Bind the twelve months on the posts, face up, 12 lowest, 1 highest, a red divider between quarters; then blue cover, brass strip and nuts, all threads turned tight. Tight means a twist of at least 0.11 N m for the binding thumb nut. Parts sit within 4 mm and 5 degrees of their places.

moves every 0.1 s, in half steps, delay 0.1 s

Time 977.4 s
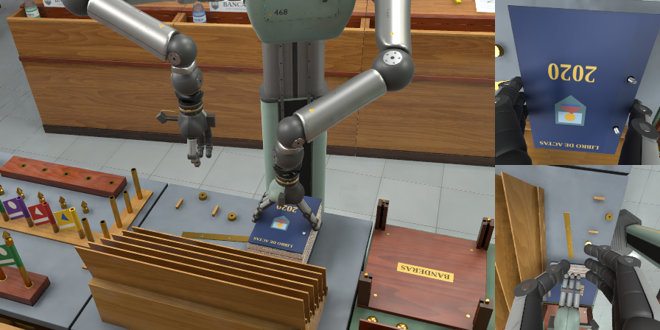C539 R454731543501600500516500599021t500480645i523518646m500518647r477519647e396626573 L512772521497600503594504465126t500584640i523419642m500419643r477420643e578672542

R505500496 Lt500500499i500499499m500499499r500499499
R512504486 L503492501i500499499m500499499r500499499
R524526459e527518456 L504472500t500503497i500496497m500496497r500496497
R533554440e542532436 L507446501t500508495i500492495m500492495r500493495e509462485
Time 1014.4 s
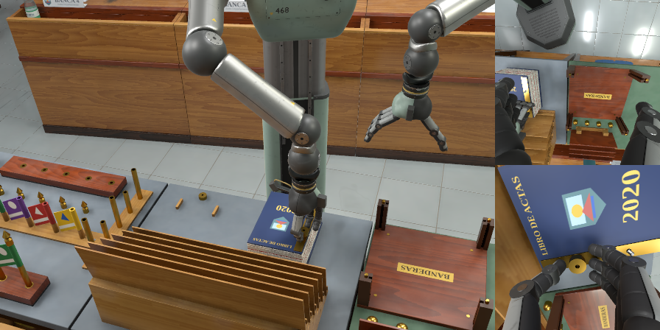C539 R521768507500600500537500593033t500474645i523524646m500524646r477524647e468648532 L588720533496600502594504466126t500593634i523410636m500409636r477409636e651622565

R498498501500392500500e508496499
R498498501500392500500e508500499
R499498503500390500500e506502499
R499498503498392501500e506500499
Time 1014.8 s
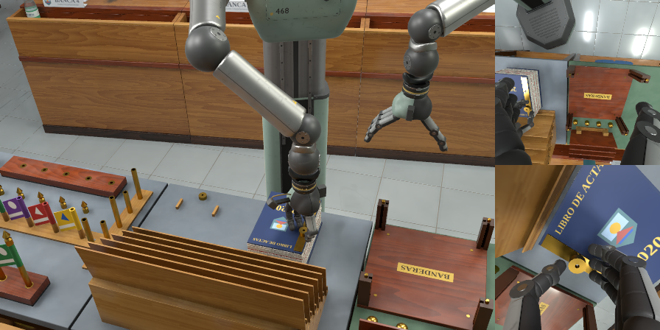C539 R521767507500600500458500591033t500474645i523524646m500524646r477524647e470646531 L588720533496600502594504466126t500593634i523410636m500409636r477409636e651622565

R497500503498392501500e506498499
R499498503501392502500e509500501
R499498503501390502500e503506501
R499500503500390500500e498506501
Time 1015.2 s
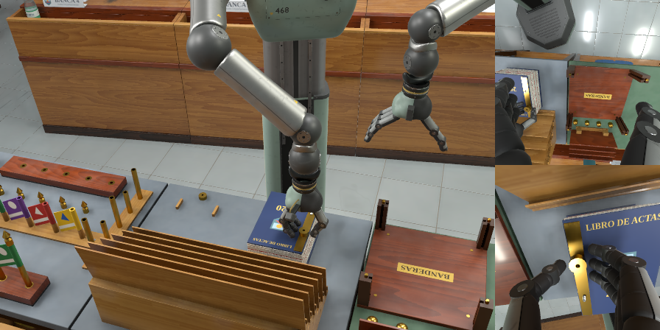C539 R521768507499600500405499532033t500474645i523524646m500524646r477524647e471645531 L588720533496600502594504466126t500593634i523410636m500409636r477409636e651622565

R496498502500392500500t500504500i500497500m500497500r500497500e500504500
R496496502500390500500t500506500i500495500m500495500r500495500e504502498
R499498503500390500500r500495500
R498500505501392502500t500506500i500495500m500495500r500495500
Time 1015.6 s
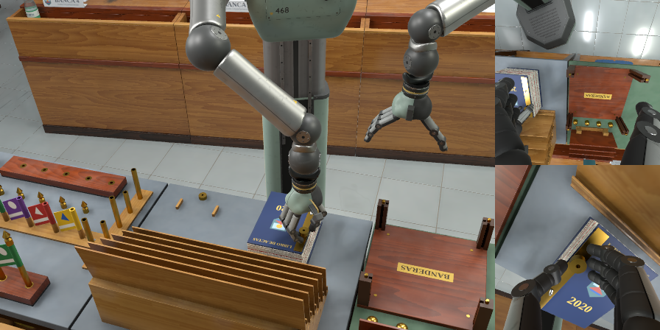C539 R521768507500600500412500453027t500477645i523521647m500522647r477521647e471645531 L588720533496600502594504466126t500593634i523410636m500409636r477409636e651622565

R497498503501416502500t500501500i500495500m500499500r500495500
R497498503500458500500t500502499i500499500r500499500
Rt500510496i500497498m500495498r500496498
Rt500519492i500493497m500490497r500492497
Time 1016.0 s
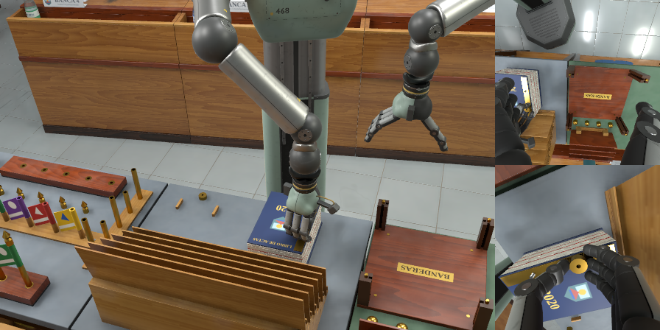C539 R521767507499600500444500417023t500480645i523517646m500521647r477517647e475641531 L589720533496600502594504466126t500593634i523410636m500409636r477409636e651622565

Rt500523489i500490496m500487495r500490496
R498498501499524498500m500486495r500492497
R497498499499568498500t500520491i500494498m500483495r500494498
R494496496499600498500t500517493i500497500r500497500
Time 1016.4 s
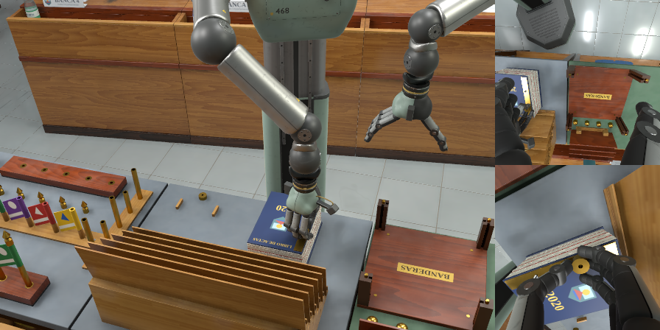C539 R522768508500600500434500425019t500486643i523508643m500522647r477508643e474641531 L589720533496600502594504466126t500593634i523410636m500409636r477409636e651622565

R494496496499610498500t500515494i500499501m500482495r500499501
R492496497499612498500t500513494i500501501m500483495r500501501
R493496499500612500500t500512495i500503501m500487496r500503501
R494498501500612500500t500509496i500504501m500489497r500504501
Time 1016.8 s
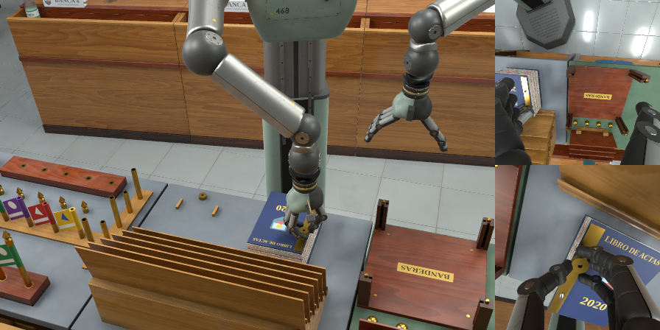C539 R522768507501600500400501495019t500485644i523507643m500521647r477507643e468648532 L589720533496600502594504466126t500593634i523410636m500409636r477409636e651622565

R492498501499612498500t500507497i500504501m500491497r500505501
R493496503501610497500t500506497i500504501r500504501
R493496503501612497500m500490497
R495496504502612499500t500510496i500501500m500490497r500500501
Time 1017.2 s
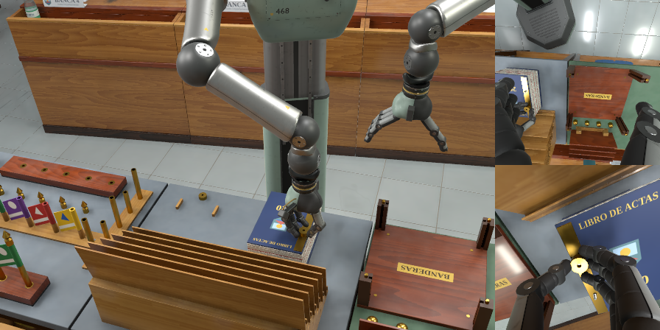C539 R521768507501600500435501576020t500483644i523512644m500520647r477512644e463657533 L588720533496600502594504466126t500593634i523410636m500409636r477409636e651622565

R495496504502612499500t500513495i500498500m500489497r500498500
R495496504500610500500t500515494r500497499
R496496506500610500500i500497500m500489497
R496496506501612497500e495524509
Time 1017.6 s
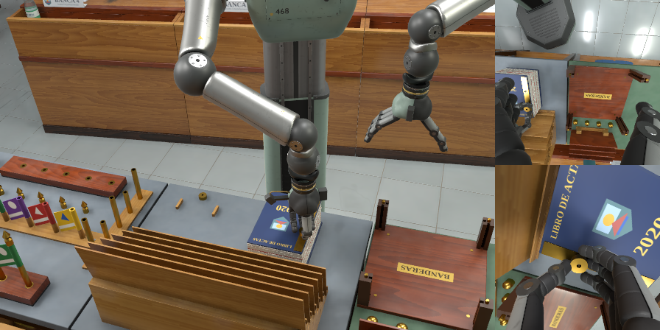C539 R520768507500600500501500600019t500483644i523510644m500520647r477510644e461663535 L588720533496600502594504466126t500593634i523410636m500409636r477409636e651622565

R497496508501612497500t500512495i500499500
R499496507501610497500t500511496i500501500m500489497r500501501e499520507
R499496507501612497500t500510497m500490497r500502501e501510502
R499496507502612499500t500509497i500502501e504498498
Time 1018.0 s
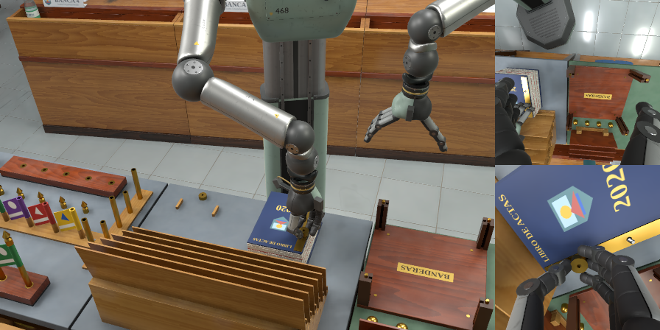C539 R520768507501600500573500568019t500483644i523510644m500520647r477510644e460668537 L588720533496600502594504466126t500593634i523410636m500409636r477409636e651622565

R501496506502612499500t500508497m500491497
R502496506500612500500t500507497i500502500r500502500e505504502
R502496506499612498500i500502500m500492497e504496498
R502496506501610497500t500506498m500492498r500502501e506494498
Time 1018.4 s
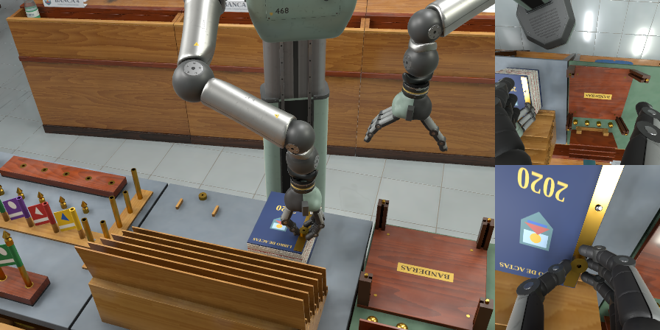C539 R520768507500600500600500493020t500483645i523511645m500520647r477512645e460668537 L588720533496600502594504466126t500593634i523410636m500409636r477409636e651622565

R502496504501610497500t500507497e504496498
R502496504501610497500t500509497i500499500m500491497r500499500e504498498
R503496503501612497500e503504501
R503496501501610497500t500505499i500499500m500495499r500499500e504502500
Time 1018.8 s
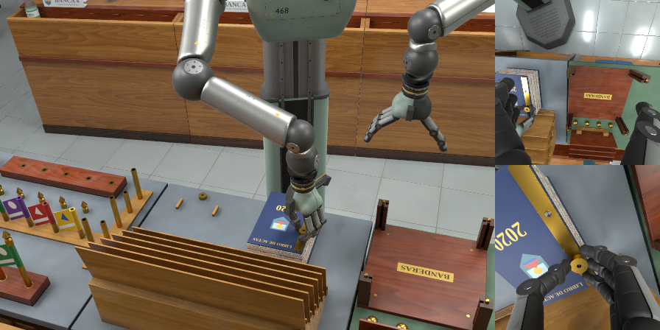C539 R520768508500600500563500422020t500483645i523512645m500520647r477513645e460667537 L588720533496600502594504466126t500593634i523410636m500409636r477409636e651622565

R503496501499610498500t500499500i500501500m500500501r500501500
R502496499499586498500m500501500r500502500
R500496500499542498500i500502500r500502500
R498498501500512500500t500500499i500502500m500501499r500502500
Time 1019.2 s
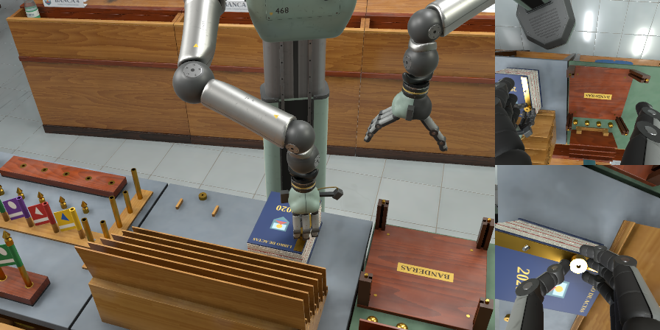C539 R520768508500600500499500400023t500480645i523513645m500521648r477513645e459670538 L588720533496600502594504466126t500593634i523410636m500409636r477409636e651622565

Rt500500499i500503500m500502499r500503500
Rt500495499i500506500m500505499r500506500
Rt500492500i500509501m500505500r500509501
Ri500508501m500503500r500508501
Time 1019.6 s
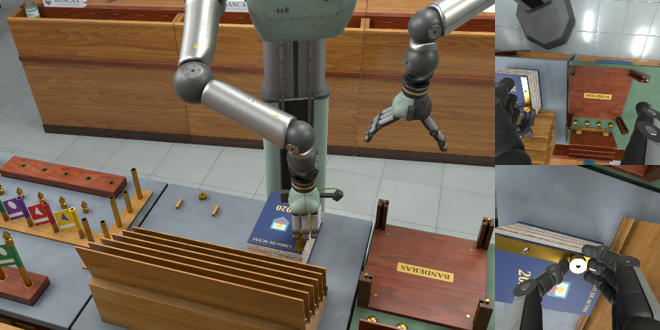C539 R520768508500600500498500400028t500478645i523517645m500524647r477517645e460670538 L588720533496600502594504466126t500593634i523410636m500409636r477409636e651622565

R497498503500490500500t500496500i500506501m500500501
R497498503500450500500t500499500m500499500
R499498503500412500500i500502501
R499498503499396503500e511470489
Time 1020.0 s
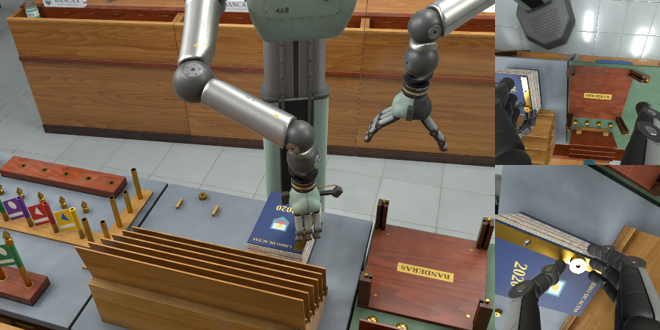C539 R520768508500600500523500403034t500473645i523523646m500525647r477523646e459669538 L588720533496600502594504466126t500593634i523410636m500409636r477409636e651622565

R498498501499390503500
R496498502499390503500
R497498503500392500500e511470489
R499498503500392500500
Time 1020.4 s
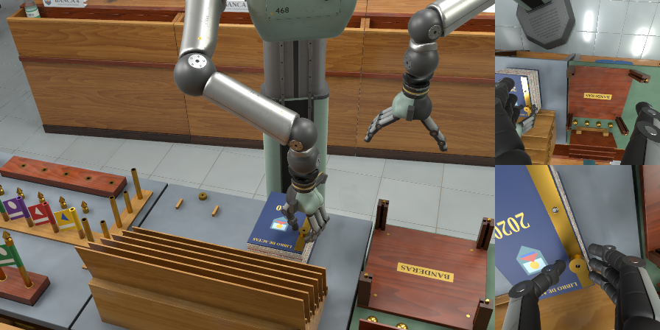C539 R520768507500600500591500458034t500473645i523524647m500525647r477524646e461662535 L588720533496600502594504466126t500593634i523410636m500409636r477409636e651622565

R498498501500390500500
R498498501500390500500
R496498502499390503500e518468492
R499498503499390503500
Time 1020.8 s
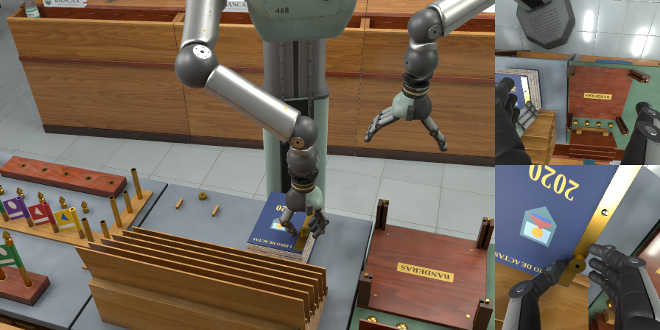C539 R520768507500600500593500537034t500473645i523524647m500525647r477524646e464655533 L588720533496600502594504466126t500593634i523410636m500409636r477409636e651622565

R499498503500390500500
R498498501500392500500e524464494
R498498501500392500500
R498498501500392500500
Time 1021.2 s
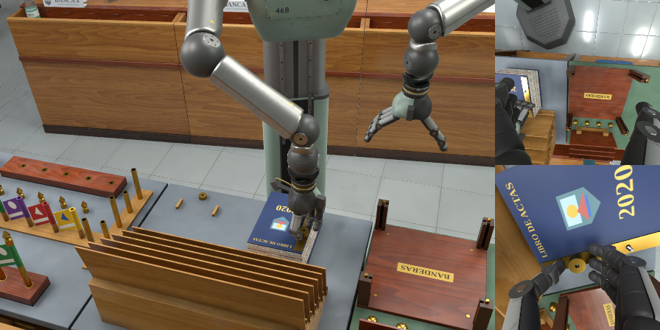C539 R521767507500600500545500589034t500473645i523524647m500525647r477524646e467649532 L588720533496600502594504466126t500593634i523410636m500409636r477409635e651622565

R499500503498392501500e514488498
R499498503498392501500e504498500
R497498503501392502500e503504501
R496498502500390500500e504498500
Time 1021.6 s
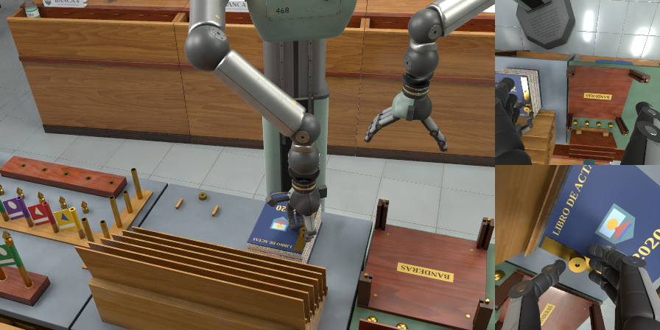C539 R521767507500600500467500594034t500473645i523524647m500525647r477524646e470645531 L588720533496600502594504466126t500593634i523410636m500409636r477409636e651622565

R498498501500390500500e504500500
R499498503498390501500e504502500
R500500504498392501500e504504500
R499498503500392500500e504500500
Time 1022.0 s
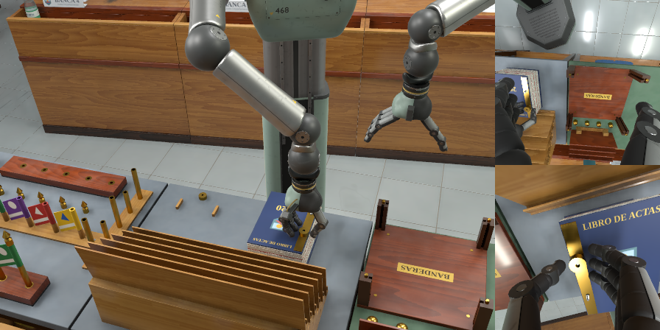C539 R521767507500600500408500540034t500473645i523524647m500525647r477524646e470645531 L588720533496600502594504466126t500593634i523410636m500409636r477409636e651622565

R499498503500392500500t500502500i500498500m500497500r500499501e502506499
R498496501500392500500t500506500i500495500m500494500r500496501e498504501
R496498502498392501500t500505500i500495500e508496499
R496500502498390501500t500505500i500495500m500494500r500494500
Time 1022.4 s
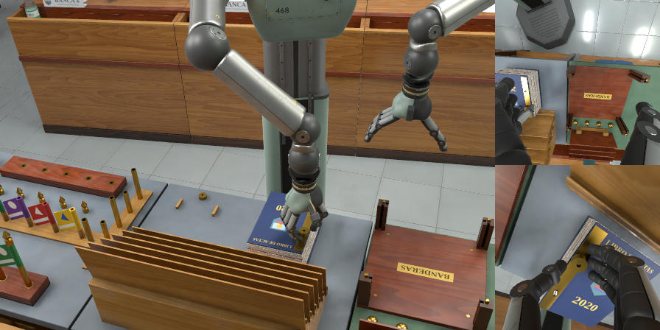C539 R521767507500600500408500461028t500476645i523522647m500521647r477522647e470645531 L588720533496600502594504466126t500593634i523410636m500409636r477409636e651622565

R499498503500400500500t500505500i500495500m500494500r500494500
R500498504500442500500t500505500i500495500m500499500
R500498504500480500500t500505499i500498499m500496499r500497499
Rt500513494i500494497m500491496r500494497
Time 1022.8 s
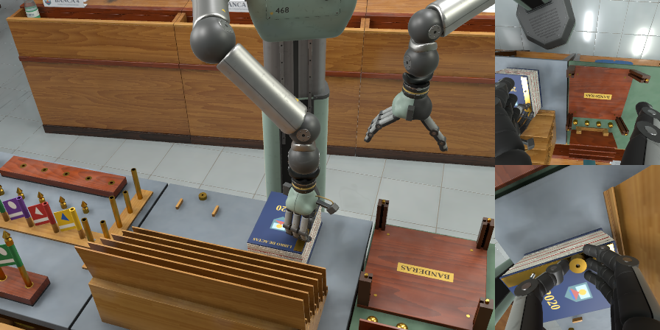C539 R521767507500600500443500418022t500480645i523516647m500520648r477516647e474641531 L589720533496600502594504466126t500593634i523410636m500409636r477409636e651622565

R496498502t500519491i500491496m500485494r500490495
R496498502500510500500t500515493i500494497m500487495r500494497
R497496499500550500500t500514494i500496499m500485495r500495499
R497496499500590500500t500513495
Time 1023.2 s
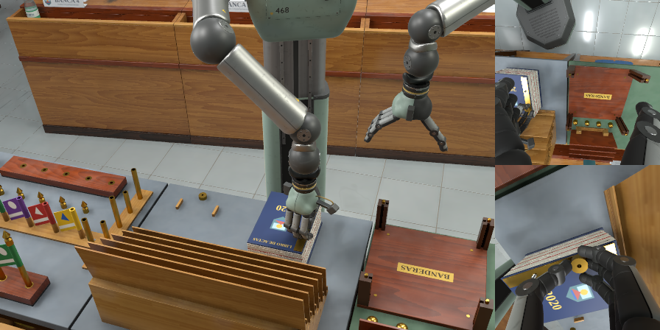C539 R521767507500600500438500422019t500484644i523509643m500520647r477508643e474641531 L589720533496600502594504466126t500593634i523410636m500409636r477409636e651622565

R496496500500608500500r500499500
R496496500499608498500
R496496500499608498500t500513495
R494496502499610498500t500512496i500500501m500486496r500501501
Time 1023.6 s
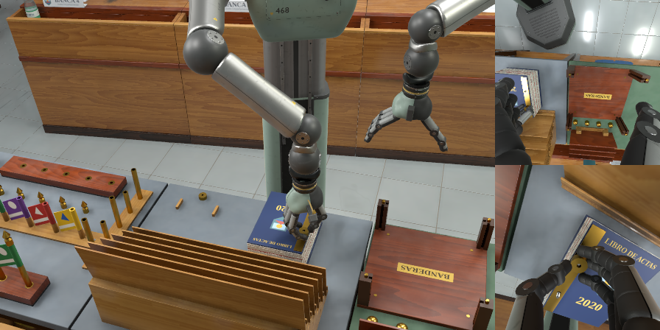C539 R521768507500600500401500488019t500483644i523508643m500520647r477507643e469648532 L589720533496600502594504466126t500593634i523410636m500409636r477409636e651622565

R494496502500608500500t500511496i500501501
R494496502500608500500t500510496m500487496r500502501
R495496504500608500500i500501501m500490497
R495496504499610498500t500508497i500502501r500502501
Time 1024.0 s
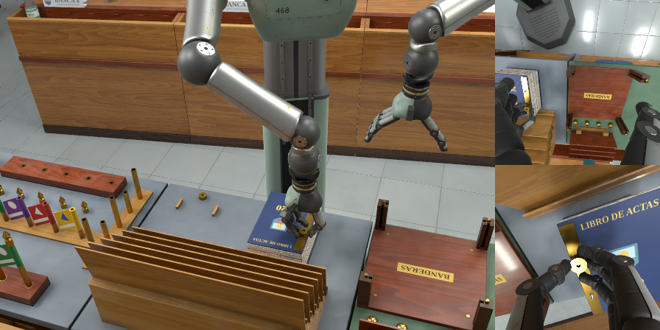C539 R521768507500600500430500572019t500482645i523509644m500519647r477508644e464657533 L589720533496600502594504466126t500593634i523410636m500409636r477409636e651622565

R495496504499610498500t500507497i500503501r500502501
R495496504499610498500t500506498r500502501
R497496503501608497500m500491497
R497496503502610499500
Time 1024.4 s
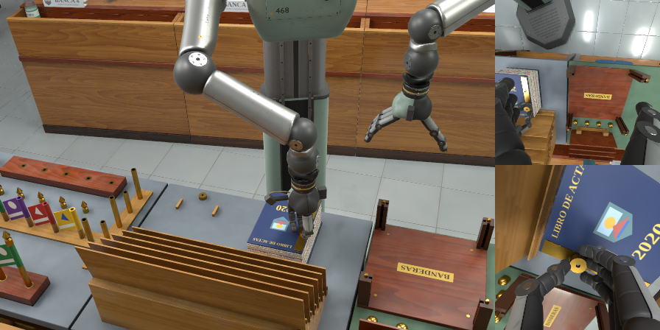C539 R520768507500600500495500600020t500481645i523511645m500519647r477510645e461662535 L588720533496600502594504466126t500593634i523410636m500409636r477409636e651622565

R498496505500608500500t500507498
R498496505499608498500e500516504
R497496503499608498500e500502500
R497498503499610498500e506498498
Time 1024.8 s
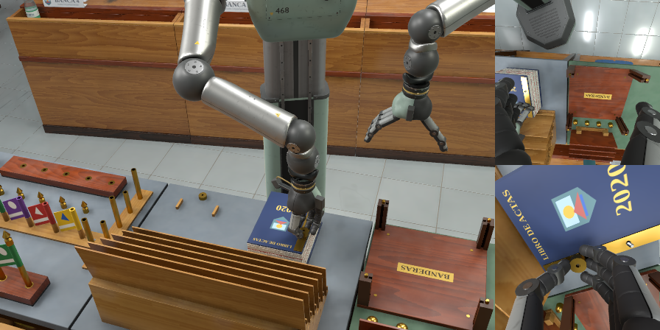C539 R520768507500600500576500565020t500482645i523512645m500519647r477510645e460667537 L588720533496600502594504466126t500593634i523410636m500409636r477409636e651622565

R498496505502608499500e504502500
R500496504501608497500t500506498m500491498e504498498
R500498504499610498500r500501500e504504500
R499496503499610498500t500505498m500491497e504498498
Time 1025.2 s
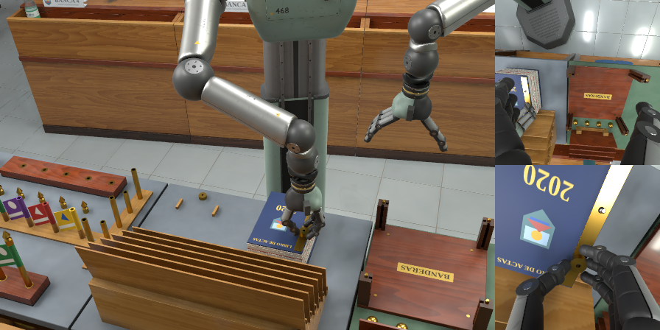C539 R520768507500600500599500489020t500482645i523512645m500519648r477511645e460668537 L588720533496600502594504466126t500593634i523410636m500409636r477409636e651622565

R499498503501610497500i500501500m500492497e506498498
R499498503502610499500e506500499
R499496503502610499500t500504498e504502500
R499498503499608498500t500503499m500493498e503504501
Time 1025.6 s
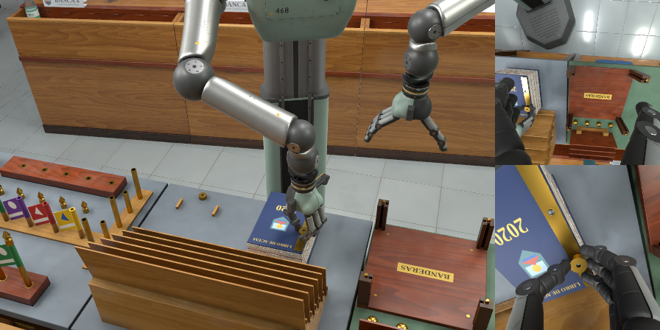C539 R520768508500600501560501420020t500482645i523513645m500519648r477511645e460667537 L588720533496600502594504466126t500593634i523410636m500409636r477409636e651622565

R499498503499608498500t500501500m500498500
R499496503499600498500t500500501m500501500
R498498501500562500500t500499500r500501500
R498498501i500501500m500501500r500502500
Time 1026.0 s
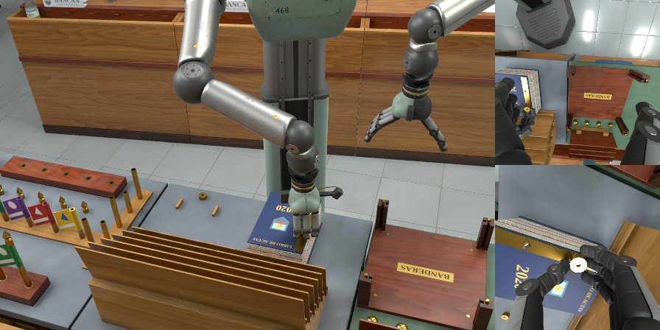C539 R520768508500600500501500400023t500481646i523513645m500521648r477511645e459670538 L588720533496600502594504466126t500593634i523410636m500409636r477409636e651622565

Rt500499499i500502500
Rt500497499i500504500m500504499r500504500
Rt500493499i500509500m500506499r500510500
Rt500492500i500509501m500504499r500510501
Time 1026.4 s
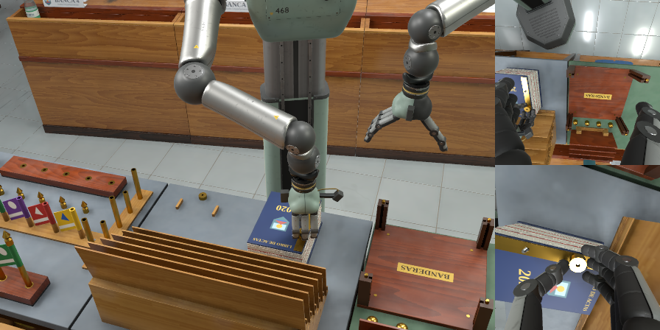C539 R520768507499600500498500400028t500477645i523516645m500523647r477516645e460671538 L588720533496600502594504466126t500593634i523410636m500409636r477409636e651622565

Rt500496500i500508501r500508501
R499498503499484498500e502490495
R499498503499440498500m500499500r500502501
R497498503498404501500
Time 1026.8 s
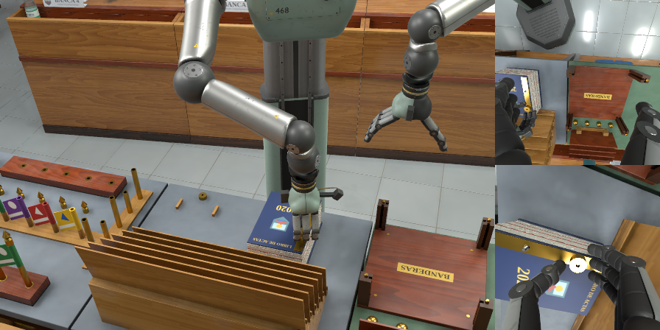C539 R520768507500600500509500400035t500473645i523524646m500525647r477523646e460670538 L588720533496600502594504466126t500593634i523410636m500409636r477409636e651622565

R497498503498390501500r500501500
R499498503500388500500e511470489
R498498501498386501500
R498500501499386503500
